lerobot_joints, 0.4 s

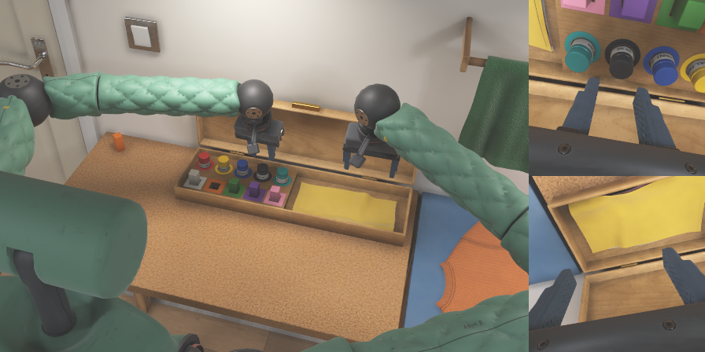R joints 96 61 -84 115 -96 90 -126, 742 -319 1005, 26 0 -97, 0 100 0, 90. L joints 95 24 -94 96 79 -81 70, 832 -44 910, 27 -2 -96, 7 100 0, 37. Torso joints 553. Base. Camera -289 -382 1882, 71 21 -67, 29 -96 0
{"right_j1.pos": 95.8, "right_j2.pos": 60.9, "right_j3.pos": -84.4, "right_j4.pos": 115.2, "right_j5.pos": -95.7, "right_j6.pos": 89.7, "right_j7.pos": -125.9, "right_grip.pos": 82, "left_j1.pos": 94.7, "left_j2.pos": 23.9, "left_j3.pos": -94.4, "left_j4.pos": 96.4, "left_j5.pos": 79.0, "left_j6.pos": -80.9, "left_j7.pos": 70.0, "left_grip.pos": 33, "t1.pos": 553.0, "forward.pos": 0.0, "left.pos": 0.0, "turn_left.pos": 0.0}

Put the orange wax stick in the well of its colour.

{"right_j1.pos": 95.9, "right_j2.pos": 61.0, "right_j3.pos": -84.3, "right_j4.pos": 115.1, "right_j5.pos": -95.5, "right_j6.pos": 89.8, "right_j7.pos": -126.1, "right_grip.pos": 82, "left_j1.pos": 94.9, "left_j2.pos": 31.8, "left_j3.pos": -94.4, "left_j4.pos": 101.0, "left_j5.pos": 79.4, "left_j6.pos": -79.0, "left_j7.pos": 60.9, "left_grip.pos": 33, "t1.pos": 549.8, "forward.pos": 0.0, "left.pos": 0.0, "turn_left.pos": 0.0}
